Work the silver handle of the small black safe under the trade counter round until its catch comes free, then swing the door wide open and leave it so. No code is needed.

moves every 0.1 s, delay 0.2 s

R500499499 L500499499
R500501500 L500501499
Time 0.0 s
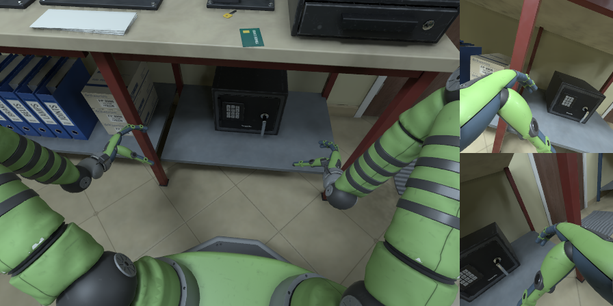C556 R574681374458562566580492559118t515472641i523610644m506610644e600560320 L427671375571559539532522408118t515527641i523390644m506390644e382557306

R500507500e500508500 L500507499e500508500
R500516500e500517500 L501515500e500517500
R500525499e500526501 L501524500e500525501
R500531499e500532504 L501530500e498531503
R500531499e500532504 L500531499e498532504
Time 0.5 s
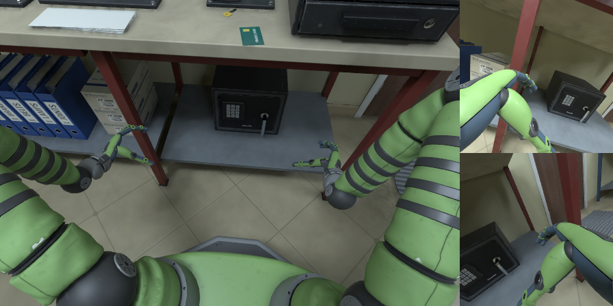C556 R574682374458562566580492559118t515472641i523610644m506610644e600562321 L427673375571559539532522408118t515527641i523390644m506390644e382558307

R501528500e500530502 L500528499e499529502
R501526500e500527501 L500526499e500527501
R500524499e500525499 L500524500e500526500
R500526499e500527500 L500525500e500527500
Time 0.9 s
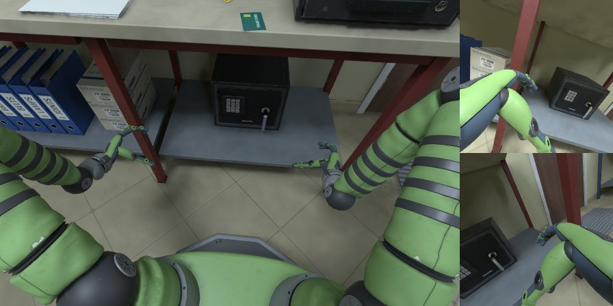C555 R573684372458562566581492558118t515472641i523610644m506610644e598563320 L426674374572558538531522408118t515527641i523390644m506390644e380559307

R500524499e500526499 L500524500e500526500
R500524500e500525500 L500524499e501525500
R500520500e500521497 L500520499e502521498
R500513500e499514495 L501513499e503515496
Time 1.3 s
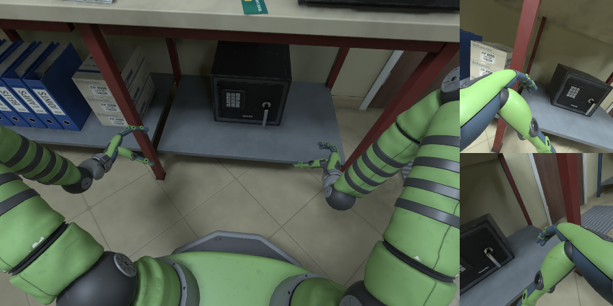C555 R572681371458562566581492559118t515472641i523610644m506610644e597562319 L425672373571558539532522408118t515527641i523390644m506390644e379558305

hold
hold
L500499500
hold
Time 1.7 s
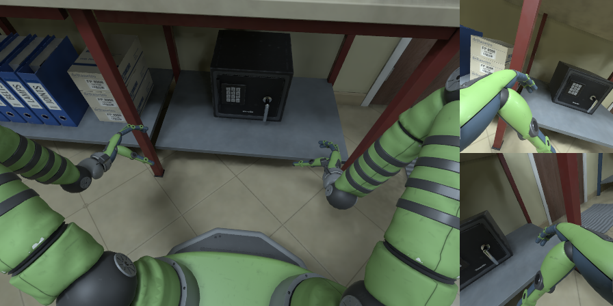C556 R574681373458562567581492558118t515472641i523610644m506610644e599560320 L427671376572558538531522408118t515527641i523390644m506390644e382557307

hold
L502500500m500501500
L510501504t500495502i500506500m500506500
L521504509t500489502i500512500m500512500
L536507515500497499500t500489502i500512500m500512500
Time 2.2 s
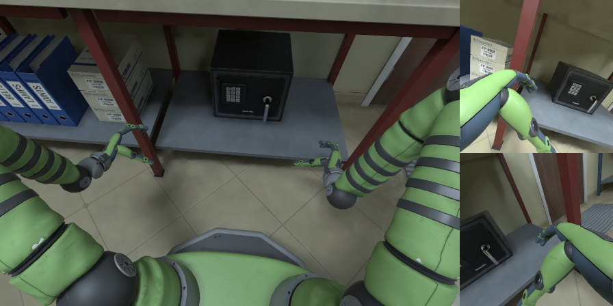C555 R574680373458562567581492558118t515472641i523610644m506610644e599560320 L427671376572559538531522408118t515528641i523390644m506390644e382556308

L547509520499493498500t500491503i500512500m500512500
L555511523499490497500t500491501i500512500m500512500
L558511524499488497500t500491500i500512500m500512500
L559512523499487497500t500495498i500512500m500512500
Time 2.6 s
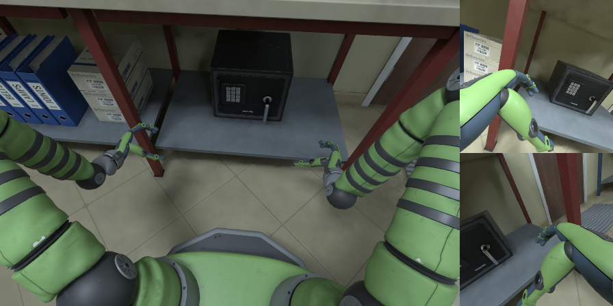C555 R574680373458562567581492558118t515472641i523610644m506610644e599560320 L440673382571557541535521409096t515516645i523405644m506405644e386561318

L558511523498487496500t500498498i500512500m500512500
L558511524498488496500t500499497i500512500m500512500
L558511525499488497500t500492499i500506500m500506500
L558512525499488497500t500489502i500505500m500505500
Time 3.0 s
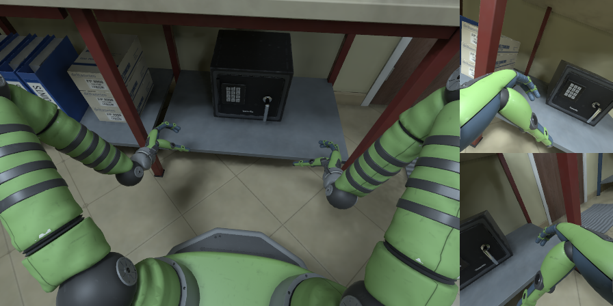C555 R574680373458562567581492558118t515472641i523610644m506610644e599560320 L459677391567555550549518415075t515511644i523421644m506421644e396570333

L558512525499489497500t500488502i500504500m500503500
L557512525499489497500t500488502i500503500m500503500
L558512525499489497500t500497501i500501500m500501500
L558512526499489497500t500492502i500506499m500504499
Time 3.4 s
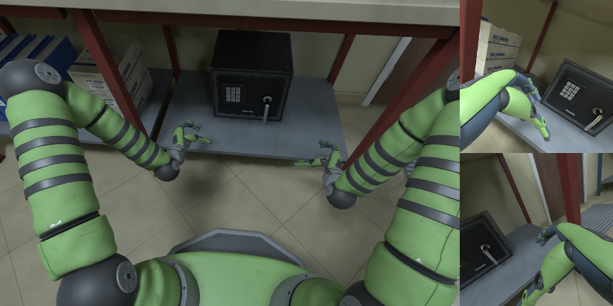C556 R574681373458562567581492558118t515472641i523610644m506610644e599560320 L479681400562553558561514422056t515498645i523428644m506427644e411580346

L557512526499489497500t500498500i500501500m500501500
L557512527499489497500t500497500i500499500
L556513527499489497500t500501499i500498500
L556513528499489496500t500492501i499505499m500502499
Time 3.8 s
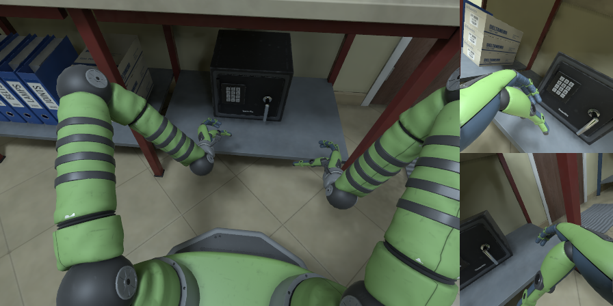C556 R574681373458562567581492558118t515472641i523610644m506610644e599560319 L496685408557552564570511429046t515492647i523432643m506430643e424588353

L556514528499488496500t500498500i500499500m500499500
L555515529498487496500
L554515529498487496500
L546514527499488496500
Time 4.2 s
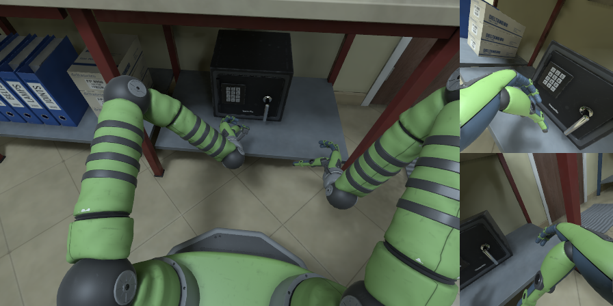C556 R574681373458562567581492558118t515472641i523610644m506610644e599560319 L518691419549551571580506440043t515488647i523431643m506430643e447602358

L538511523499490497500
L527509518500492497500
L519506513500494498500
L510504508500496499500
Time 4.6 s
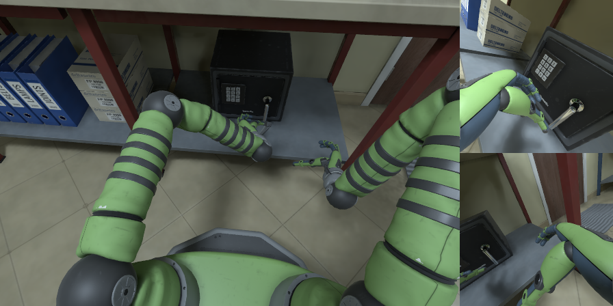C556 R574681373458562567581492558118t515472641i523610644m506610644e599560319 L531695428541550576587502451046t515490646i523428644m506429644e459611358

hold
hold
hold
hold
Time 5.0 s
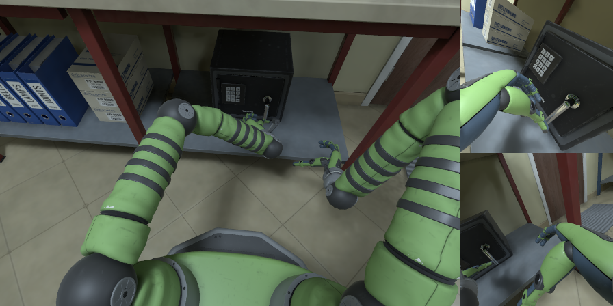C556 R574681373458562567581492558118t515472641i523610644m506610644e599560319 L536697432538550578590500456046t515490646i523428644m506429644e466615357

hold
L500498500
L500497500
hold
hold
L499499499
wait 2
L504506511t500495500i500505500m500505500
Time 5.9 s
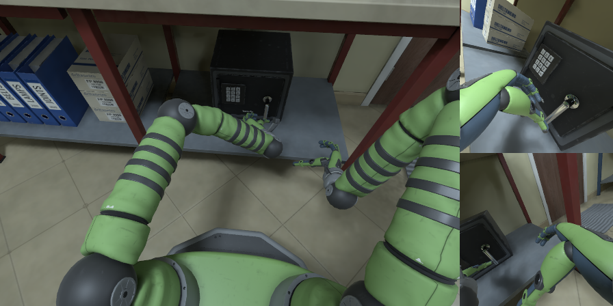C556 R574681373458562567581492558118t515472641i523610644m506610644e599560319 L536697432538550578590500456046t515490646i523428644m506429644e466615357

L510514522
L515521532t500495500m500505500
L518523535t500495500i500505500m500505500
L518521533t499495500m500505500
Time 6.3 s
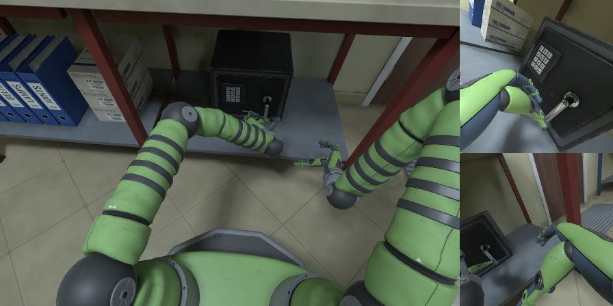C556 R574681373458562567581492558118t515472641i523610644m506610644e599560319 L538700436538550578590500456037t515485646i523433644m506433644e468618357

L517519528t499495500i500505500m500505500
L514514521t500495500i500505500m500505500
L511511515t500495500i500505500m500505500
L506505509t501500500i500505500m500505500
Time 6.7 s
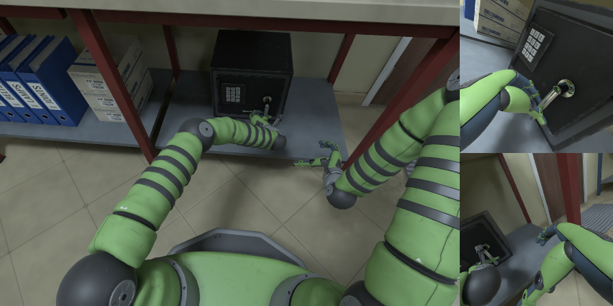C556 R574681373458562567581492558118t515472641i523610644m506610644e599560319 L545708448538550578590500456025t514479647i523439644m506439644e479631352

L502502505500499499500i500505500m500505500
Lt500501500i500505500m500505500
Li500505500m500505500
L500499500500500500500i500505500m500505500
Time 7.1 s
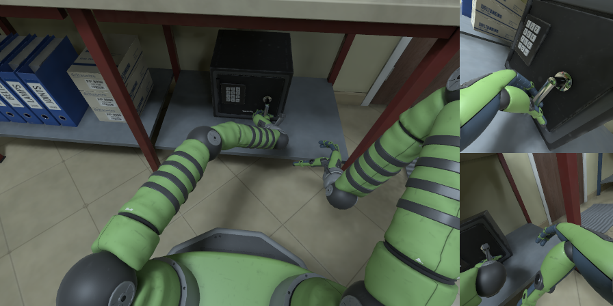C556 R574681373458562567581492558118t515472641i523610644m506610644e599560319 L547710450537550578590500457020t515480647i523444644m506445644e482634350

Li500505500m500505500
Li500505500m500505500
L499499500i500505500m500505500
Lt500494500i499503498m500501499
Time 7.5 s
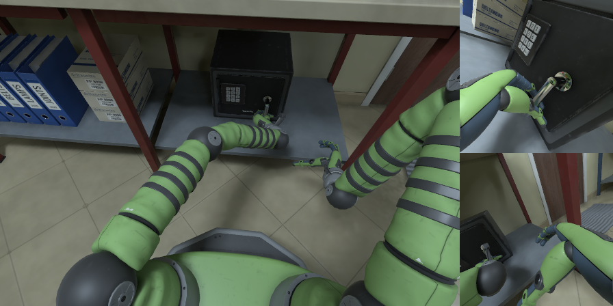C556 R574681373458562567581492558118t515472641i523610644m506610644e599560319 L547710450537550578590500457014t515480647i523450644m506451644e482635350

Lt501480500i498509495m500504497
Lt502465498i496515491m500507495
L498499500500500501500t502462496i496516491m500509495
L494499501501500504500t503465494i496515492m499511495
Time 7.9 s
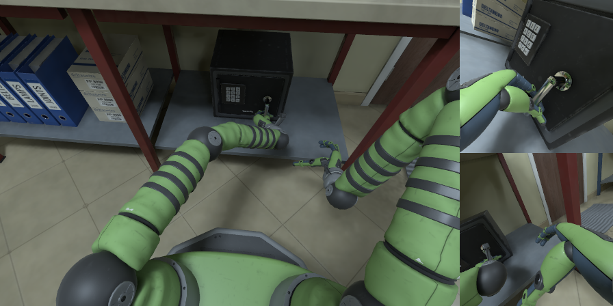C556 R574681373458562567581492558118t515472641i523610644m506610644e599560319 L547710450538550578590500457003t515474647i522458641m506454642e482635350

L489499501501500509500t503469494i496517492
L484498502502500515500t503469493i494516492
R500499499 L478498502502499520500m500509496
R499499499 L472497503503499523500t504466493
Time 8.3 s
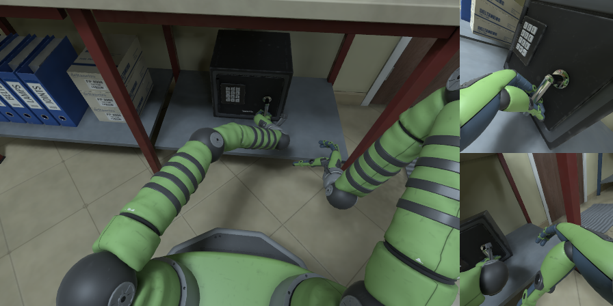C556 R574681373458562567581492558118t515472641i523610644m506610644e599560319 L547710450535552578590506456000t514468648i522459641m505458642e484635349

L470494503503499524500
L471492503503499524500
L473490503503499523500
L476489502503499523500
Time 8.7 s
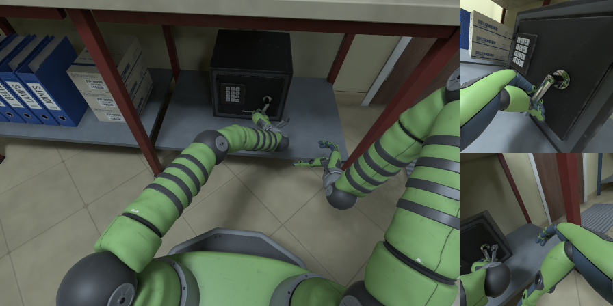C555 R575682377458562567581492558118t515472641i523610644m506610644e600561323 L541711455518558580583534456000t514470647i522461641m507460642e488637352

L479488502503499523500
L480487502503499523500
L480485502503499523500
L481484502503499523500
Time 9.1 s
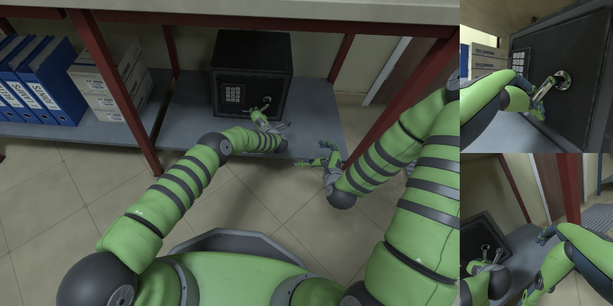C555 R571679377457562566580492559118t515472641i523610644m506610644e596558323 L531706454503558581573554459000t514470647i522460641m507460642e486635349

L482482502503499523500
L483481502503500522500
L484480502503500522500
L485479502503500522500
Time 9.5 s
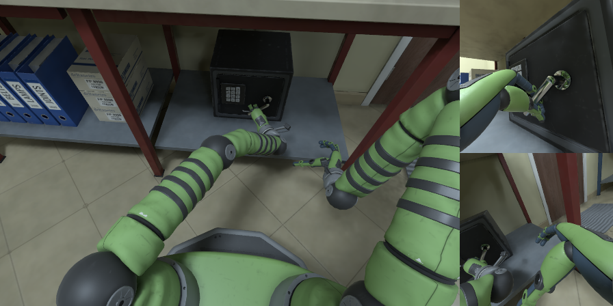C555 R571679377457562566580492559118t515472641i523610644m506610644e596558323 L526703455486555582555573460000t514470647i522460641m507460642e489636347

L487479502504499523500
L488478501504499523500
L489477501503500523500
L491476501503500522500
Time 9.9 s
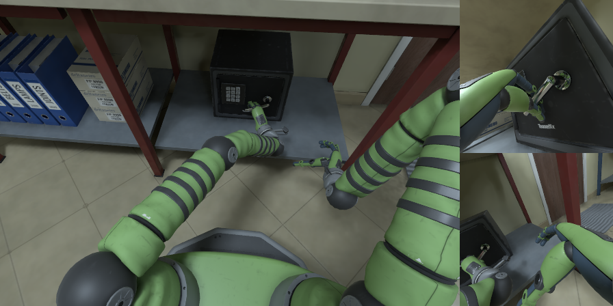C555 R571679377457562566580492559118t515472641i523610644m506610644e596558323 L522698455471546584530588462000t514470647i522460641m507460642e490637346

L492476501503500522500
R499499500 L494477501503500519500
L495479501503500516500
L496482500
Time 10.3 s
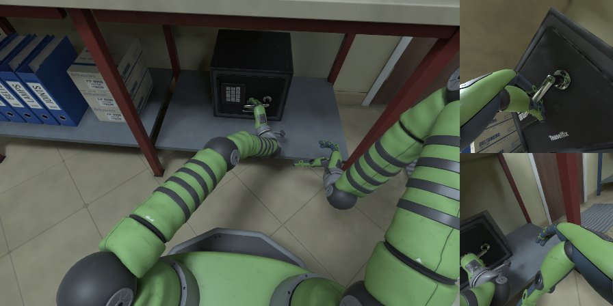C555 R571679376457562566580492559118t515472641i523610644m506610644e596558323 L520694455461536585508593464000t514470647i522460641m507460642e491636346

L497486500502500504500
hold
L497488500
hold
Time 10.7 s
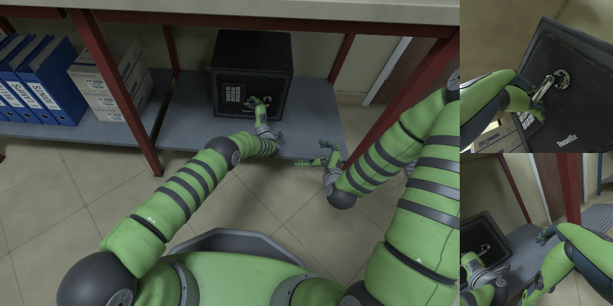C555 R571679377457562566580492559118t515472641i523610644m506610644e596558323 L519692455457530585496594465000t514470647i522460641m507460642e492636346

hold
L496490495500503499500
L493493488499506499500e487470512
L489498478498511499500
L484502470496515499500
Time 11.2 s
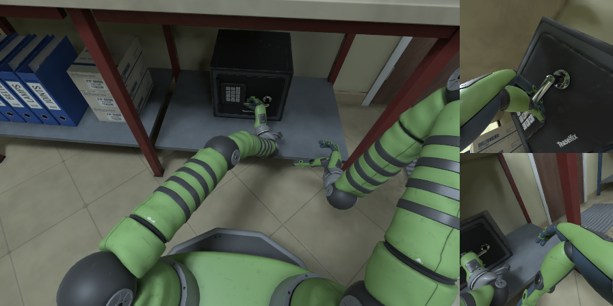C555 R571679377457562566580492559118t515472641i523610644m506610644e596558323 L519692455458530586495593465000t515470647i523460641m507460642e491635346

L478503467495519500500
L473502464493521501500t504464493i494517491m498511494
L467501464493522501500i494518491
L463501466493522502500i494519490m498513493
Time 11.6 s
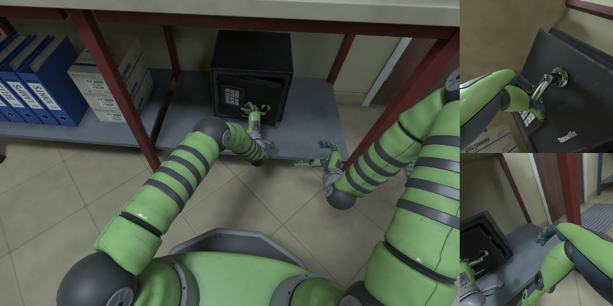C556 R574681373458562567581492558118t515472641i523610644m506610644e599560320 L519695443475534591488592463000t514467647i523459641m507458642e488623349

L459500469494522502500t506467493m500514492
L456500473494522503500i494518490m499515492
L454499478494523503500t505465493i494519489
L451499482494523503500
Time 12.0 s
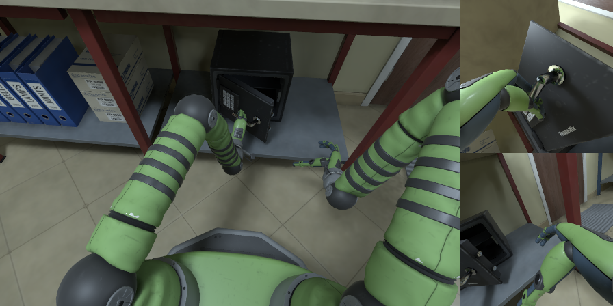C556 R574681373458562567581492558118t515472641i523610644m506610644e599560320 L509696432499540592475589461000t513467647i522460642m508458643e479608352

L449498487495523503500t507465493i494517490m499516491
L447499492495522503500t508466493
L446498497495521504500m499518490
L446498502495520504500t510467493i495513492m499520489
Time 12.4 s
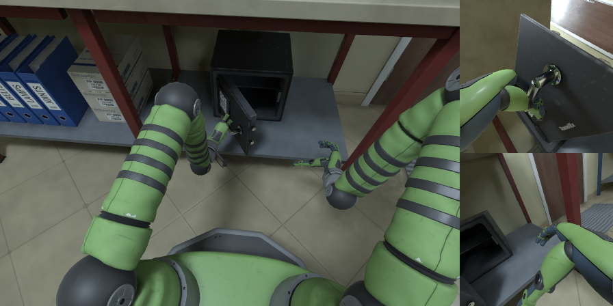C556 R574681373458562567581492558118t515472641i523610644m506610644e599560320 L495696426522546586460585465000t511465647i522464641m505456644e469600354

L450498506496518503500m499519489
R500499499 L456498509496516503500m498521488
L465498509496512502500
L473498508497508502500m496523487
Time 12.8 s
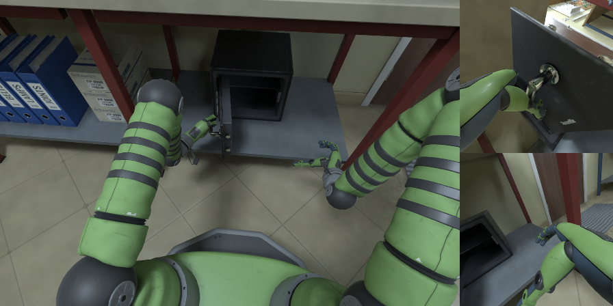C556 R574681373458562567581492558118t515472641i523610644m506610644e599560320 L481697426541550576448581474000t511464647i521465641m508454645e459599356

L482498505497503501500t511468493m497522488
Lm497521489
hold
hold
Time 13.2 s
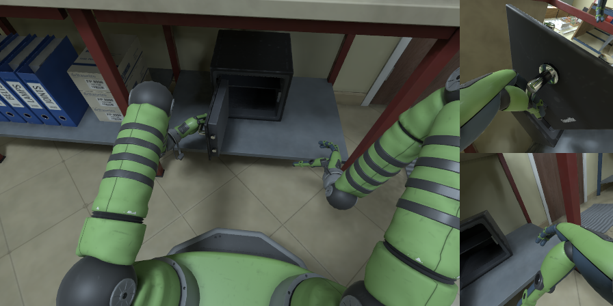C556 R574681373458562567581492558118t515472641i523610644m506610644e599560320 L474697427550553568443580481000t511463646i521465641m507452645e453602358

Lt513469493
L493497501t510477496i496509494m498516492
L491497501t503492499i499503498m499507497e502495499
L490497501t500501500i500499500m500501500
L489496501t500502501i499497501m500501500
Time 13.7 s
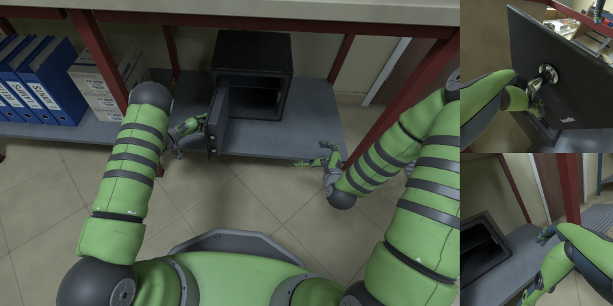C556 R574681373458562567581492558118t515472641i523610644m506610644e599560320 L474697427551553568442580481000t511463646i522465641m507451645e453602358

R500499500 L490496500t501502501i500498501m499501499
L490496499t502502500i500497500m499501498
L490496497t503507500i502492500m499497497
L488492491t506516500i500483501m498492497
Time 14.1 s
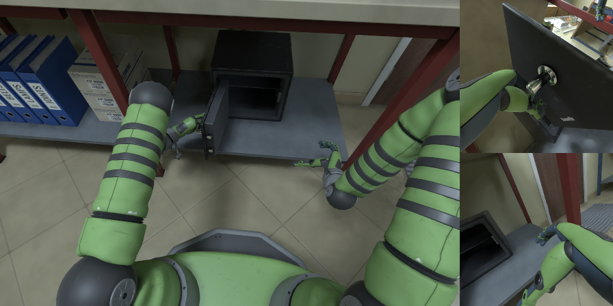C556 R574681373458562567581492558118t515472641i523610644m506610644e599560320 L472698427549554568442579479000t508465647i522463641m509446648e453602358

L486488481t507523499i501473502m498488496
L482482468499495501500t507528497i501475502m497487495
L478479457497493502500t506527496i500480502m497486494
L477479449494490503500t505520496i500490501m496492494e501462490
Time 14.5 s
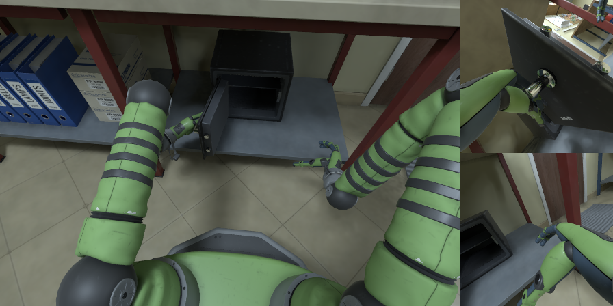C555 R571679377457562566580492559118t515472641i523610644m506610644e597558324 L465694426547555569443579477035t513486646i523441642m509431646e449596359

L479484445492490503500t500506499m496496497e503466490
L481488445491490504500t497492501m500503502e504468489
L482490446492490504500t497487502m501506503
R500499500 L484494452493491504500m502506503e491476492
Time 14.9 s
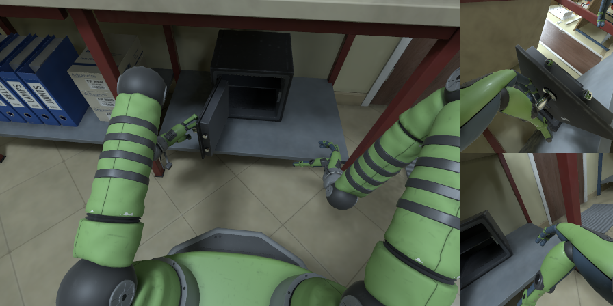C556 R574681373458562567581492558118t515472641i523610644m506610644e599560320 L462691410540560569442575468067t519505644i523427644m505420640e452589355

L487495459494493503500e483480493
L491497469495496502500t499498500e483485495
L493498478496497501500
L496499487
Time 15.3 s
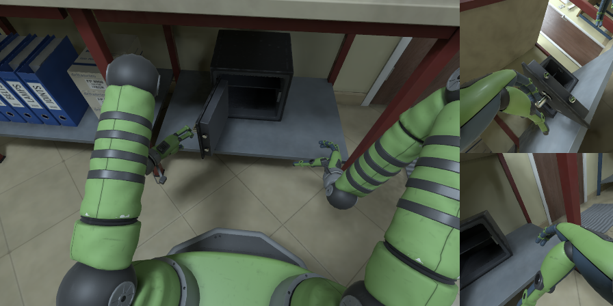C556 R574681373458562567581492558118t515472641i523610644m506610644e599560320 L455689393530568567443569455052t516493646i523427644m506426644e450580352

hold
hold
R500499499
hold
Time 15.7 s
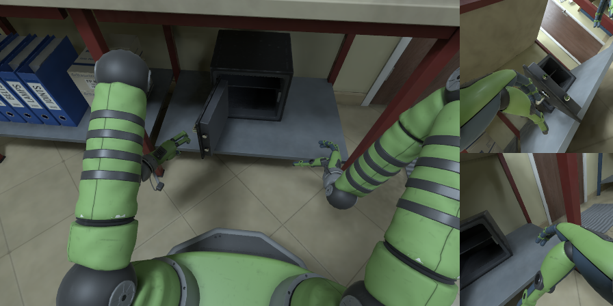C556 R574681373458562567581492558118t515472641i523610644m506610644e599560320 L453689387527570566444567451050t515492646i523427644m506427644e447577351

hold
hold
hold
hold
